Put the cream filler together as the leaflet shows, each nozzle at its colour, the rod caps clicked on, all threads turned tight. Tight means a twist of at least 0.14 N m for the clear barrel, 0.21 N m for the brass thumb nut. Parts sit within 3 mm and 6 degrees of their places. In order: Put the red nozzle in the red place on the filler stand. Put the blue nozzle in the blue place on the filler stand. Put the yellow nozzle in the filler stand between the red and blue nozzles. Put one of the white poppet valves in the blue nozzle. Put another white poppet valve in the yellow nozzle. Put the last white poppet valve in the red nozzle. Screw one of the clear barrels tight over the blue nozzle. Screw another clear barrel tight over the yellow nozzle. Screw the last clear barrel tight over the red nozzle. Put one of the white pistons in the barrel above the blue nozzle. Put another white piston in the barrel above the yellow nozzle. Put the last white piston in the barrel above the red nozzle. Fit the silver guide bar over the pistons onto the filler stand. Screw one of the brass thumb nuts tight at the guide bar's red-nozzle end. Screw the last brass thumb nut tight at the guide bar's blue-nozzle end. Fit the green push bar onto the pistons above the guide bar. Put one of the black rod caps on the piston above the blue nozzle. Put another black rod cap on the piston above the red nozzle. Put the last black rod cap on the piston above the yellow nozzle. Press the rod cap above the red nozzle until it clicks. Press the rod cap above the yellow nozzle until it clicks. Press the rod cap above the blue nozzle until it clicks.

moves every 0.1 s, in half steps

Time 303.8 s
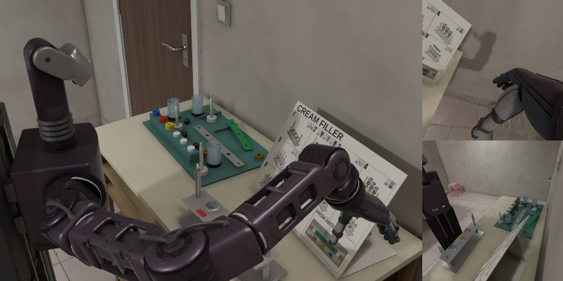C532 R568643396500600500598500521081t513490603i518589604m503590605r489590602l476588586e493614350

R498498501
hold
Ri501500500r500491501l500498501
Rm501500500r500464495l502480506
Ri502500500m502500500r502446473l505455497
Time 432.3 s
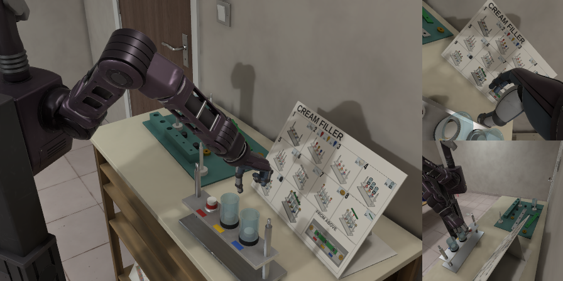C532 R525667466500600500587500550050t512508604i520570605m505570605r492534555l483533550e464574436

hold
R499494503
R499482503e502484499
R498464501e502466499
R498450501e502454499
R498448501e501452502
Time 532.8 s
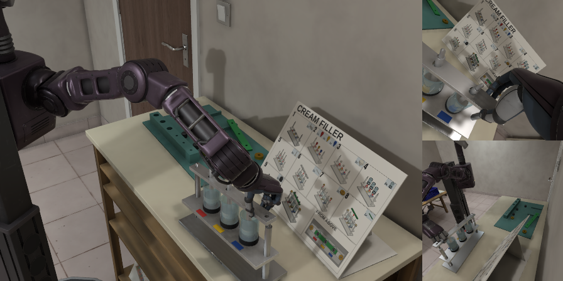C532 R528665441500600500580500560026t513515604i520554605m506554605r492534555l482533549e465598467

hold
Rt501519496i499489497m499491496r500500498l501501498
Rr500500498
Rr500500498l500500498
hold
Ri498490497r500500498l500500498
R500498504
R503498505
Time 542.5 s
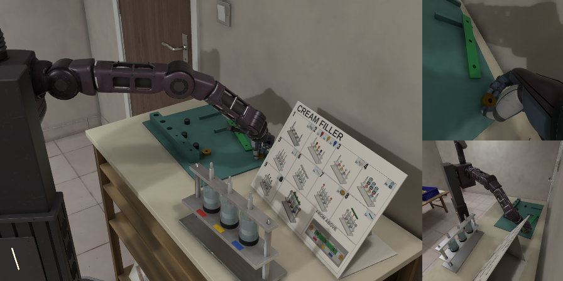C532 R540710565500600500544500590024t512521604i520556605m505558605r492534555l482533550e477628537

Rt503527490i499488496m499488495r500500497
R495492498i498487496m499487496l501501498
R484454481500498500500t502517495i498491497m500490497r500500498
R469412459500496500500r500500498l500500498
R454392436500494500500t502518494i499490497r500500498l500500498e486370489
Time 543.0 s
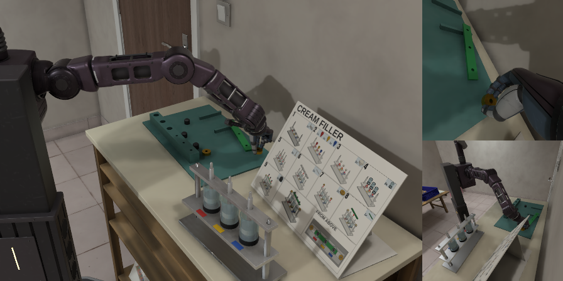C532 R537700560500600500543500590021t513523604i519555605m505557605r492534551l483533546e477617537

R442400421500492500500t501521493m500489496r500500498e479384479
R437412410500490500500t501523492i499489497m500488495r500500498l500500498
R436420404500490500500t502524491m500487495r500500498
R434426403501490502500t502524491r500501498l500501498
R431430402499490503500
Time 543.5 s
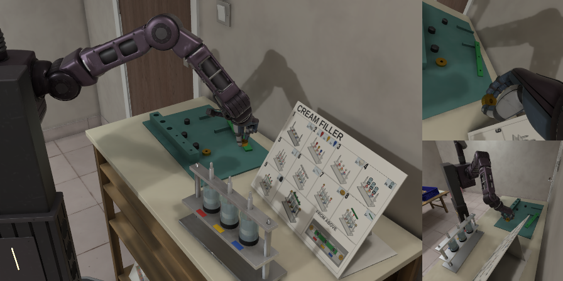C532 R523681540501600500537499593020t513524604i520555605m505557605r492534548l482534544e470592530

R430434400498488501500
R429440399498488501500
R428444397499488503500i498489496r499501499l500501500
R428446395499488503500
R425450394499488503500e463466438
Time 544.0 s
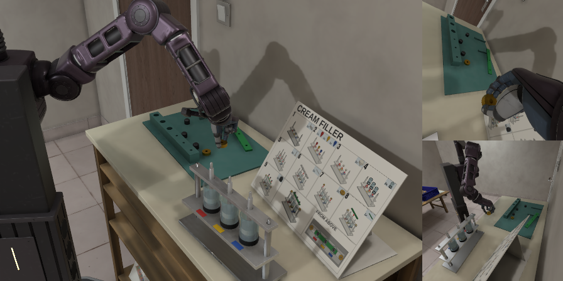C532 R505665512501600500527500596020t513524604i520555605m505557605r491535547l482535543e462579521

R425458394498488501500e460472426
R424476392498490501500e458482412
R430494400498490501500e468498420
R454504436499492503500e484506448
hold
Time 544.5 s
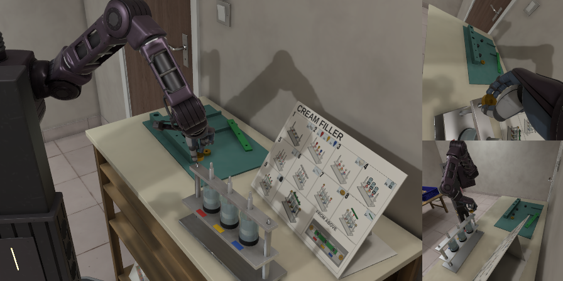C532 R491661490501600501520499598020t513523604i520555605m505557605r491535547l482535543e453575503

hold
Rt500517495i499493498m500490496r500501499
Rt500516495
R496500500500502500500r500501500
R494502501500504500500t501517495
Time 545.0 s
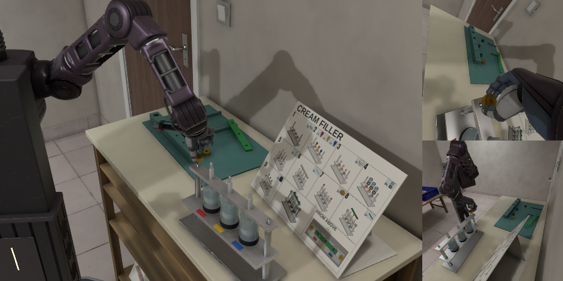C532 R491661490500600500520500598020t512523604i520555605m505557605r491536547l482535543e453575503

R495506503500504500500
R495512504
R497516504
R499516503
R498512501
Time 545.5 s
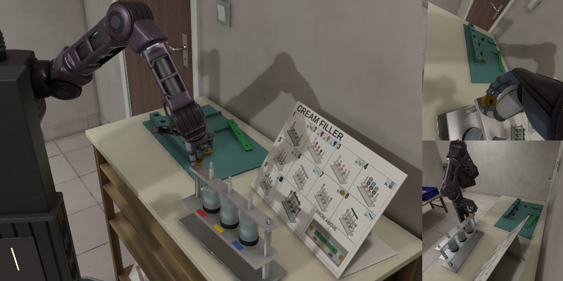C532 R490665490500600500522500598021t512523604i520554605m505557605r491536547l482535543e454577502

hold
R499500503499526498500
R504500503500570500500
R504500505500606500500e496472546
R504500503500620500500t501520493i499492498e519480591
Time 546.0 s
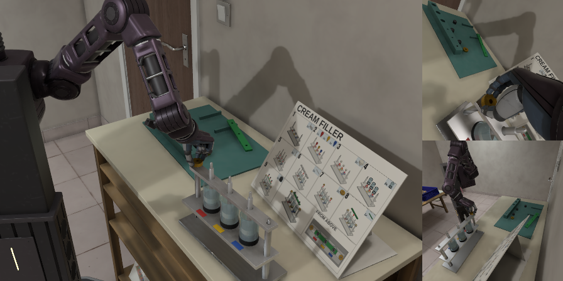C532 R490665491500600501557500582021t512522604i520554605m505557605r491536547l482535543e452573505

R504500503498622501500t502523492i498491498m500489496e533494615
R503500501500624500500t502526490i498490497m500488495e534506626
R500500500499624498500e524510619
R499500498499624498500e514516622
R499500498500622500500
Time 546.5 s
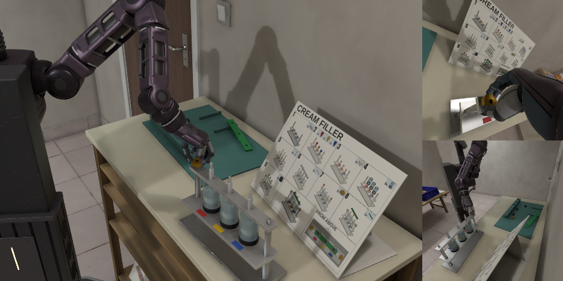C532 R491665491500600500598500480020t513523604i520554605m505557604r491536547l482535543e458573534

R499500498500622500500
R496500497502622499500
R496500497502622499500
R495500498500622500500
R495500498500622500500e505502493
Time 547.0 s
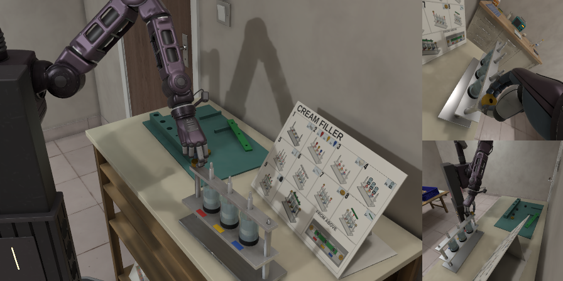C532 R492665490500600500532500405020t513523604i520555605m505557605r491536547l482535543e454571547

R493500499501622502500
R492500502503622501500
R492500502503620501500t501524491i498488496
R492500502501622502500
R493500503501622502500
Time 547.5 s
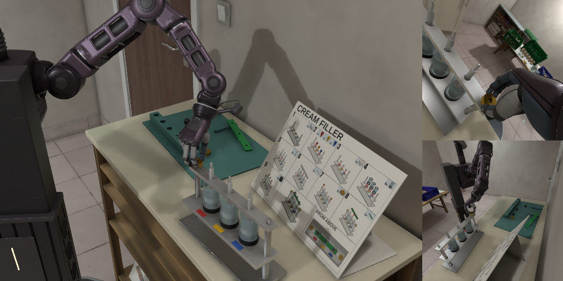C532 R492665490500600500434500425020t514523604i520555605m505557604r491536547l482535543e461578542

R493500503501622502500
R494500505503596501500
R495500507503552501500
R495500507500516500500
hold
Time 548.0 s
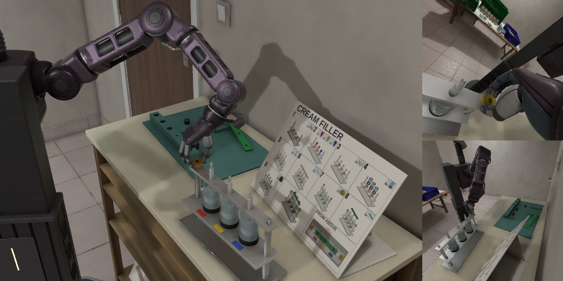C532 R491665490500600500405500470020t515523604i520555605m505557604r491536547l482535543e468587535

Rt498524491
R497498504500500500500
hold
R496498506
hold
Rt497521493i499490497m500490497
Rt498509498i499496499m500496499
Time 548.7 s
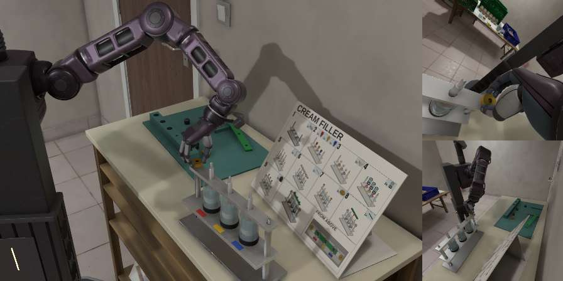C532 R491665490500600499404500471020t515523604i520555605m506557605r491536547l482535543e468587535

Rt500499500i500501500m500501500
Rt500497500i499503500m500503500
Rt499497500i499503500m500504500
Rm500503500
R499500498500496500500m500499500
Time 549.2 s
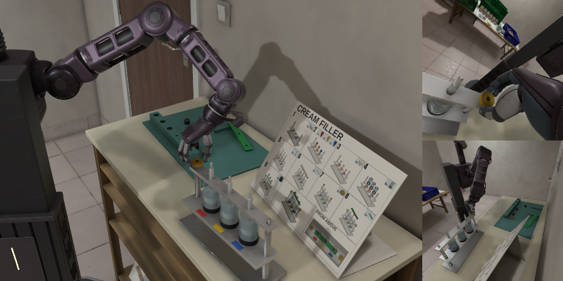C532 R491665491500600500405500470029t515519605i520560605m506561605r491536547l482535543e468587535

R497500499500462500500
R496502500500418500500
R495500503499390498500
R497498504499382498500t500499500r500500501l500500501
R499496503500380500500i500501500m500501500
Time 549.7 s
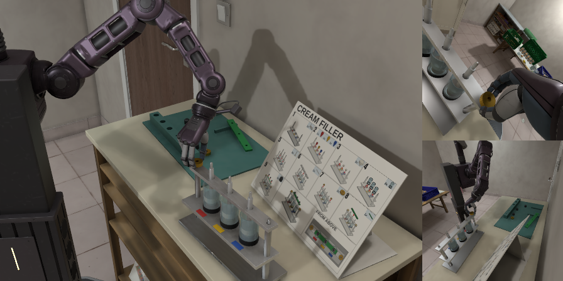C532 R491666490500600500451500413028t515519605i519560605m506559605r491536548l482535543e461578541

R501498502500380500500
R499498503499382498500r500500501l500499502
R498498501499382498500t499499500r500500501
R499498503499382498500r500500501
R501500502500380500500t499500500r500500501l500500501e508512512
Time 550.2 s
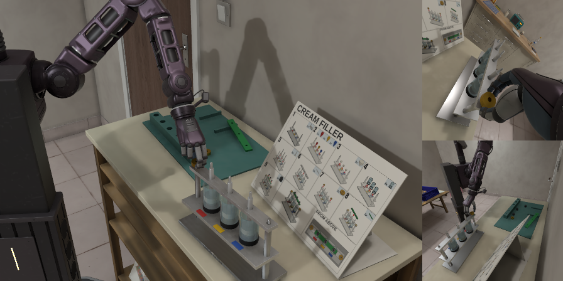C532 R491666490499600500549500413030t514518605i519561605m506560605r491536549l481534545e454571547

R499500503500380500500t499500500m500501500r500498503l500500501
R501498502499382498500r500498503l501498503e527518463
R499498503501382497500r500499503
R500498500501380497500r500499503
R498500501500382500500l500500501
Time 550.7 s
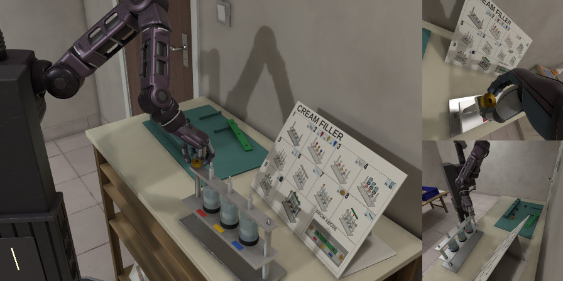C532 R491666490500600500600500496030t513518605i519561605m506561605r492534554l482533548e460575538

R499500503500382500500r500500502l500500501e517520421
R498500505502400499500l500500501e480484394
R496498502502422499500r500500501e456466386
R495496498500436500500e453472398
R496498500498440501500t499501500e471494425
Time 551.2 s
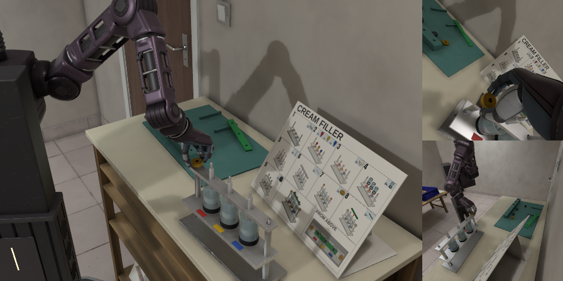C532 R491666490500600500576500565031t513517605i519561605m506561605r492534555l482533550e455573514

R500500504500424500500e488512437
R500500504500404500500t499504500i500496500m500497500e499526443
R498500501500422500500t500505500i500495500m500496500
R496498500500460500500t500501500i500495500m500496500
R495498504i500495500m500496500
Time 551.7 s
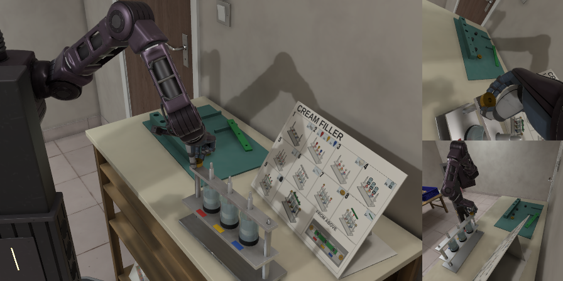C532 R491666490500600500532500595026t513519605i520557606m506558605r492534555l482533550e454577503

R495498504498498501500t500502499i500499499m499500500
Rt501512498i500496499m500497499
Rt502522493i499492497m500493497r500500498l501501498
Rt503529490i499487496m500488495
R497498504499518498500t503527490r500500497
